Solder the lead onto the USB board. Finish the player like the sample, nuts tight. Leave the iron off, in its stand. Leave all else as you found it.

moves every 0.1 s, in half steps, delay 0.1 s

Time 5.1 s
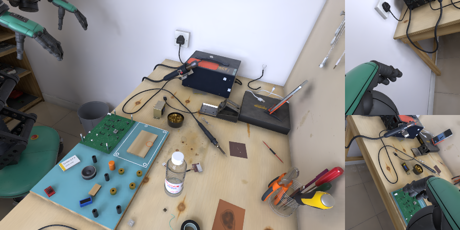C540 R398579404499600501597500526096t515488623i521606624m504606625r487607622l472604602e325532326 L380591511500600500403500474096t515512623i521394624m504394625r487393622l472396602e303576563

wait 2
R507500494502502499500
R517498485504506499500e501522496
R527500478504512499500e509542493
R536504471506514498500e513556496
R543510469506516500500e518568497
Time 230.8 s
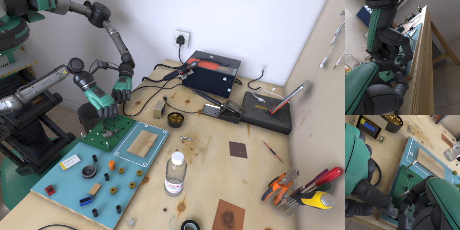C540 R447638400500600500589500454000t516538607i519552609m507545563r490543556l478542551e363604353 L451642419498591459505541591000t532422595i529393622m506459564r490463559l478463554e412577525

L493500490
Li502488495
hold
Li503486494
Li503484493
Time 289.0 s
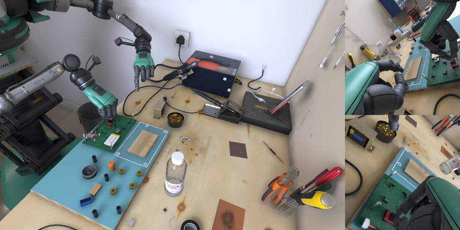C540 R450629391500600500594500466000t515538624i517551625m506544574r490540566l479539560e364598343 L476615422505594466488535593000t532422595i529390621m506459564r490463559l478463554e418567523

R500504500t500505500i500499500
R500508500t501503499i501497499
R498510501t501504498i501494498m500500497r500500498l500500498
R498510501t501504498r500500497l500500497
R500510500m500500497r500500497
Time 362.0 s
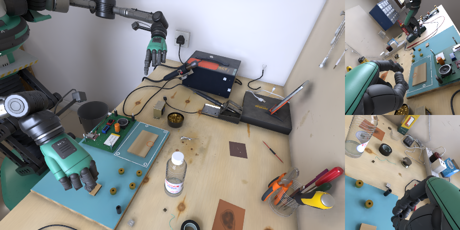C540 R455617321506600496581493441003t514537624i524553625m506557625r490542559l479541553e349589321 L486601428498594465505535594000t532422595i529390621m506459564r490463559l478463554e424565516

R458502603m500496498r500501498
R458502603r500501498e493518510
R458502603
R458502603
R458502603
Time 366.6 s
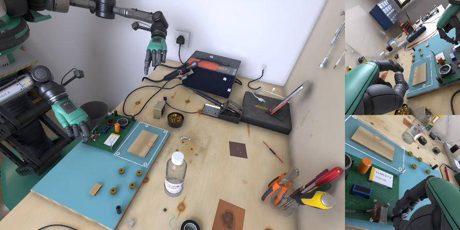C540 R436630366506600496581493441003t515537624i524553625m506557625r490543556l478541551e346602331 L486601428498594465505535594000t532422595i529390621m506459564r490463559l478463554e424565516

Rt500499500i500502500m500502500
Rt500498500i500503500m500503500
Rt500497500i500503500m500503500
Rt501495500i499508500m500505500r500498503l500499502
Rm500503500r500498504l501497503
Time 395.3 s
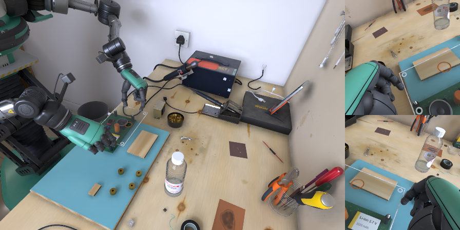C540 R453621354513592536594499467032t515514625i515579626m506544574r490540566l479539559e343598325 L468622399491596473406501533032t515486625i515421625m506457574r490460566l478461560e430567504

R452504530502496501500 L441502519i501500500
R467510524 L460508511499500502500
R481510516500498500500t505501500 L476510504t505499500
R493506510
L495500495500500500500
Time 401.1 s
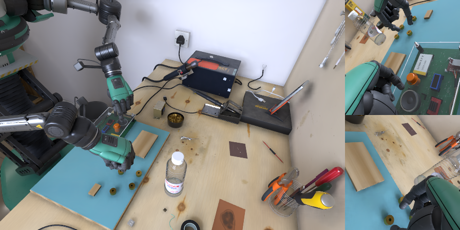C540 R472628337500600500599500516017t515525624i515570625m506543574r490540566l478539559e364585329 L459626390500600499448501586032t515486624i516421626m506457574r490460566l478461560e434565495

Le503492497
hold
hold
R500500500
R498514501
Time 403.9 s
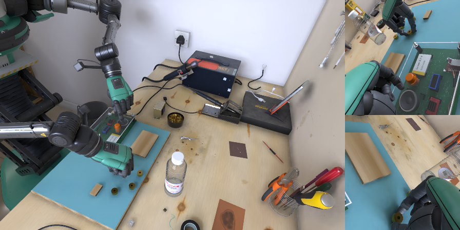C540 R472635337500600500599500516005t515530625i516558625m506543572r490540564l479539557e364588331 L459626390500600499448501586032t515486624i516421626m506457574r490460566l478461560e434564495

Rt501510498m500500497r500500497l500501498
hold
Rm500500497r500501498l500501498
hold
R500502500
R500498500m500500499r500501498
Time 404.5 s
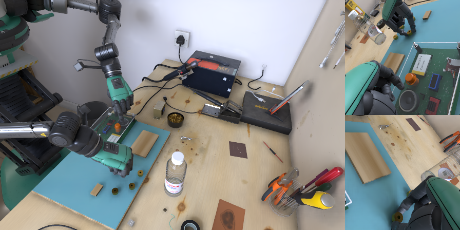C540 R472635337500600500599500516005t515531625i516559626m506544567r490541560l479540554e364588331 L459626390500600499448501586032t515486624i516421626m506457574r490460566l478461560e434564495

R500496500
R500494500
R500488500
R500482500e502488493
R500472500
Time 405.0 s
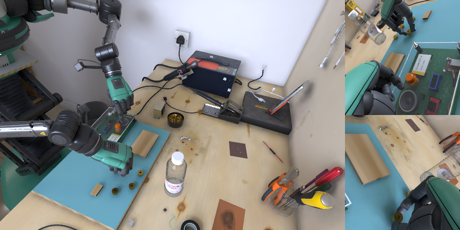C540 R472633337500600500599500516005t515531625i516559626m506544567r490542559l479540554e364587330 L459626390500600499448501586032t515486624i516421626m506457574r490460566l478461560e434564495

R498466501
R498462501
R500464500
R500476500
hold
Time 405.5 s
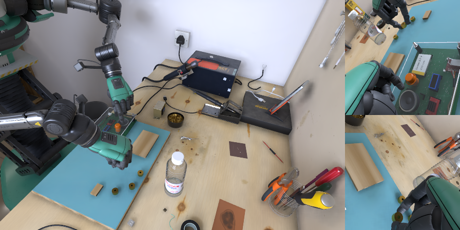C540 R472625337501600500599499516005t515531625i516559626m506544567r490542559l479540554e364584328 L459626390500600499448501586032t515486624i516421626m506457574r490460566l478461560e434564495

hold
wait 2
R489492520
R480484539
R470484556
R466488563
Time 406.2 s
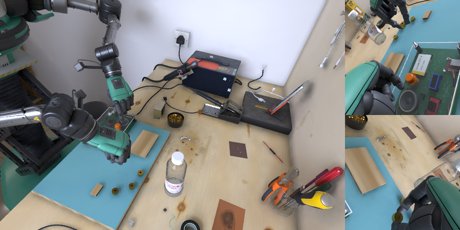C540 R469623342501600500599499516005t515531625i516559626m506544567r490542559l479540554e361586327 L459626390500600499448501586032t515486624i516421626m506457574r490460566l478461560e434564495

R467494561
R471500554501500502500 L500500500502500499500
R475504546
R480508539
R486504525
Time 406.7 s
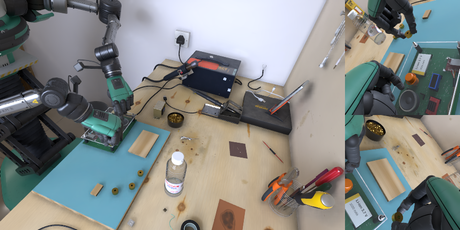C540 R461622355500600500599500516005t515531625i516559626m506544567r490542559l479540554e357590327 L459626390500600500448500586032t515486624i516421626m506457574r490460566l478461560e434564494

hold
hold
hold
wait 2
R500500500 L500502500
L500506500
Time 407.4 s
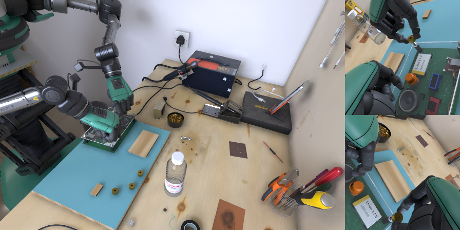C540 R460623357500600500599500516005t515531625i516559626m506544567r490542559l479540554e357590327 L459626390501600500448500586032t515486624i516421626m506457574r490460566l478461560e435564494

L498510501
L498510501
hold
hold
hold
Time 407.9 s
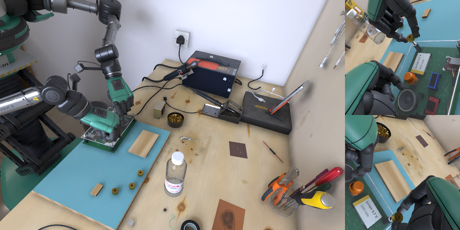C540 R460623357500600500599500516005t515531625i516559626m506544567r490542559l479540554e357590327 L459627390501600500448500586032t515486624i515421626m506457574r490460566l478461560e434564494

L501508502i499499500
hold
R502500501 L501510502
R504504501i501492497m500500499l500500499 Lt499500501
hold
R504506499
L499512502t499500500
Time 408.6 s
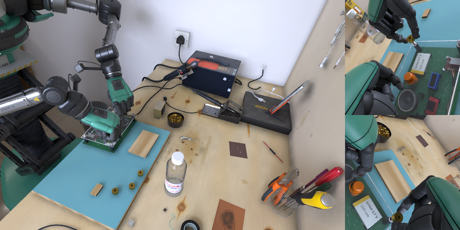C540 R461624358500600500599500516005t515531625i516558626m506544566r490542559l478540553e358590327 L459627390500600500448500586032t515486625i514420626m506457574r490460566l478461560e434564494

hold
L499510502
Li501501500
hold
R500500500 L501512502
R501502502
R501504502
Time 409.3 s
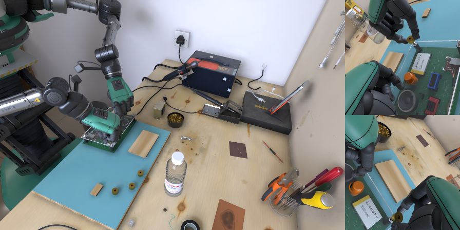C540 R461624358500600500599500516005t515531625i516559626m506544566r490542559l478540553e357590327 L459627390500600500448500586032t515486625i515421626m506457574r490460566l478461560e434564494

R502506499 L499510502
R502506499
L499512502
R500504500
R500504500
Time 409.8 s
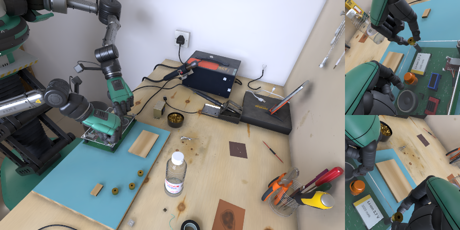C540 R461625358500600500599500516005t515531625i516558626m506544566r490542559l478540553e357591328 L459627390500600500448500586032t515486625i515421626m506457574r490460566l478461560e434564494

R502506499
R502506499
Li500500499
L501510502
L501512502
Li500500501
Rt501506499i501495499m500500501r500500501 Li500500501
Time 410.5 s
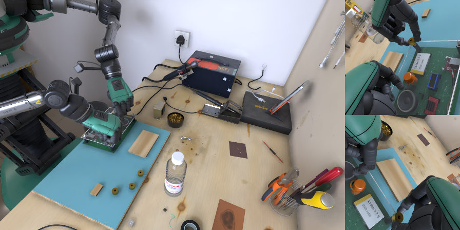C540 R461626358500600500599500516005t514531625i516558626m506544566r490542559l478540553e357591328 L459627390500600500448500586032t515486624i515421625m506457574r490460566l478461560e434564494

Rt500498500i500502500m500500502r500500502l500500501
Rt500495500i501505500m500500503l500500502 Lt500500499
Rt496496500i503504500m500500503r500499502l500499503
Rt492500500i508501500r500499502
Rt488504500i510496500m500500502r500500502 Lt501499500
Rt490507500i510494500r500500502l501500501
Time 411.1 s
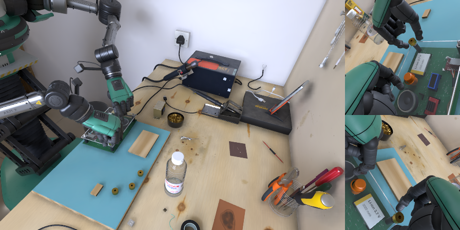C540 R461626358500600500599500516009t506528626i524561626m506544570r490541562l478539556e357591328 L459627390501600500448501586032t515486624i515421625m506457574r490460566l478461560e434564494

Rt495507500i504493500m500500502l501500501 Lt501499501i500499500
Rt502508500i498493499
Rt507508499i495492498r500500501l500500501
Rt508505500m500500501
Ri497495499r500500501l500500501
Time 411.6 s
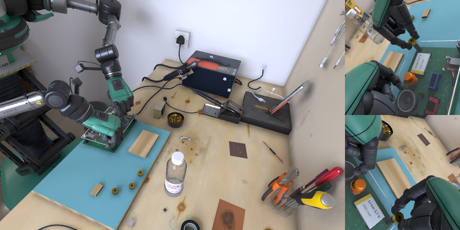C540 R461626358500600500599500516000t504536625i526554626m506544572r490541564l479539558e357591328 L459627390500600500448500586032t515486624i515421625m506457574r490460566l478461560e434564494

Li499500500
Rt507503499i496496498r500500501
Rt508503499i495496497
Rt509503498i495496497 Lt500499501
Rt509505499i495495498m500500501
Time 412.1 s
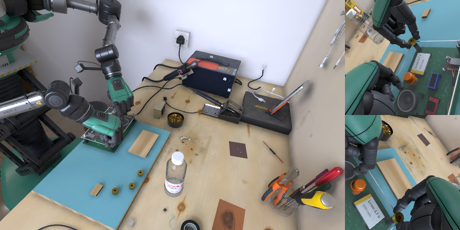C540 R461627358500600500599500516003t508533625i521557626m506544573r490541565l479539558e357591328 L459627390500600500448500586032t515486624i514421625m506457574r490460566l478461560e434564494

Rt509506499i496495498
Rt508507499
Rt505500500i498500500 Lt500499500
Rt503498500i499502500 L499510502i501500500
Rt502496500i499504500
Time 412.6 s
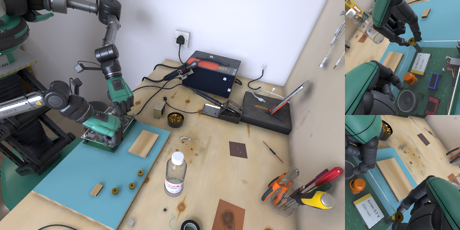C540 R461626358500600500599500516007t514530626i516560626m506544574r490541565l479539558e357591328 L459627390500600501448500586032t515486625i515421625m506457574r490460566l478461560e435564494

Rt500497499i501503499l500500501
Rt494499500i505501500 Lt501499499
Rt489503500i510498500
Rt488506500i512495500 L501512502
Rt493507499i508494499
